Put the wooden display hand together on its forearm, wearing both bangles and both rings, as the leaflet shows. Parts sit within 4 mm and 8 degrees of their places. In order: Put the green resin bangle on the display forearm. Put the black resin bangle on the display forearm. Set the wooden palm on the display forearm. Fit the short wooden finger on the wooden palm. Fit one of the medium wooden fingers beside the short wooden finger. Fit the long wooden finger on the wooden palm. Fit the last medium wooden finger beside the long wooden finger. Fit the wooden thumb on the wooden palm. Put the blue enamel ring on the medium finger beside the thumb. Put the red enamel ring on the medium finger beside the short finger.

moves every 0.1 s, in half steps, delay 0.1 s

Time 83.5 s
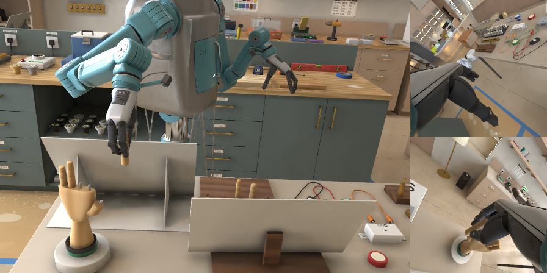C523 R459596447500600500471500404006t515534624i524558626m506553624e417573518 L586603623500600500408500538096t515512623i521394624m504394625e533609669

R410512477500532500500
R408520479500520500500e483502528
R421526485e480502530
R447530490498502502500e487504525
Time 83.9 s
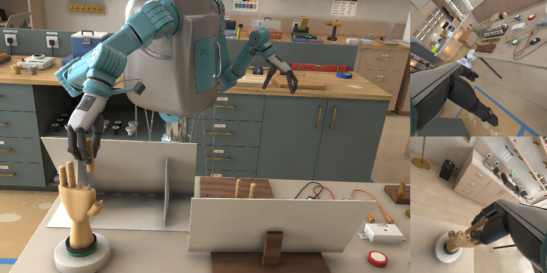C523 R441600442500600501457501410006t515534624i524558626m506553624e414574523 L586603623500600500408500538096t515512623i521394624m504394625e533609669

R472524495
R490512497
Ri498490496
hold
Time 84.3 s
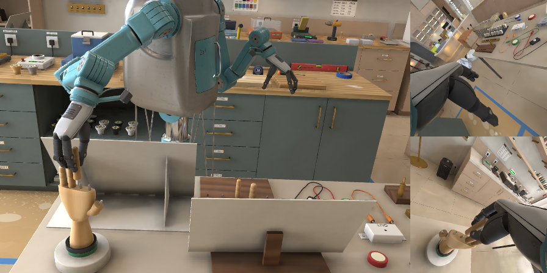C523 R437603441500600500456500410006t515534624i524558626m506553624e413575525 L586603623500600500408500538096t515512623i521394624m504394625e533609669

hold
R502502502
R502506504496500500500
R501508506
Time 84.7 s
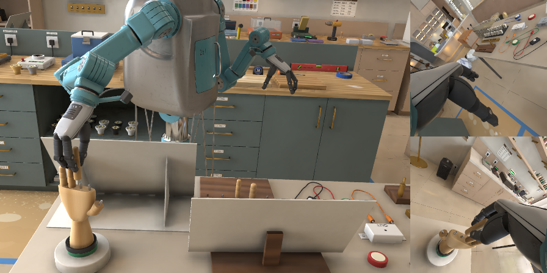C523 R438603442500600499456499410006t515534624i524557625m506553624e413575526 L586603623500600500408500538096t515512623i521394624m504394625e533609669

R503510508494500499500
R503510506
R503510504496502498500
R502510502
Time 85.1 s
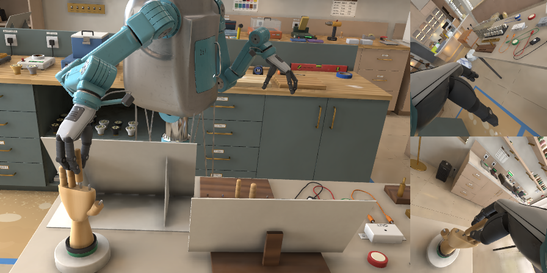C523 R438606443501600496456496410006t515534624i524557625m506553624e413577529 L586603623500600500408500538096t515512623i521394624m504394625e533609669

R502512502498500500500
R500512502
R500512502
R500512502
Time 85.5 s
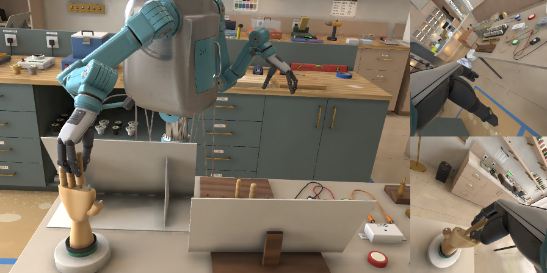C523 R438608443501600495456496410006t515534624i524557625m506553624e413579530 L586603623500600500408500538096t515512623i521394624m504394625e533609669

R500512500t504511496i497490496
R500512500
R500510500
hold
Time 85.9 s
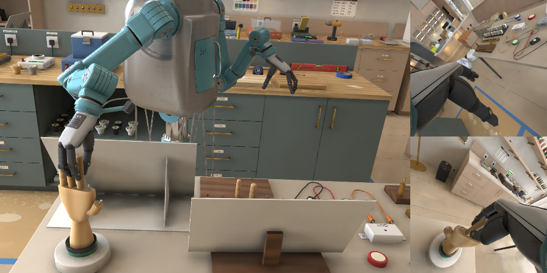C523 R438610443501600495456496410006t516534624i523558625m506552624e414579531 L586603623500600500408500538096t515512623i521394624m504394625e533609669

hold
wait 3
R498502500t502511497m501500500
hold
hold
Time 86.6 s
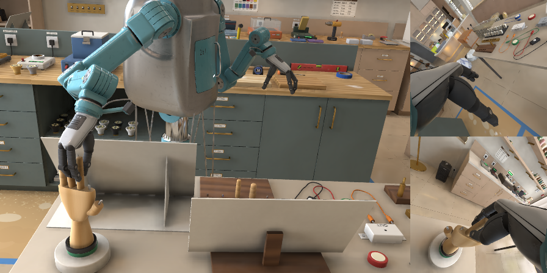C523 R438610443501600495456496410006t516533624i523558625m506552624e414579531 L586603623500600500408500538096t515512623i521394624m504394625e533609669

Rt501509498i499491497m500501501
Rt501507498i499492497m500502501
Rt501508498i498491497m500501501
Rt502509497i498490497
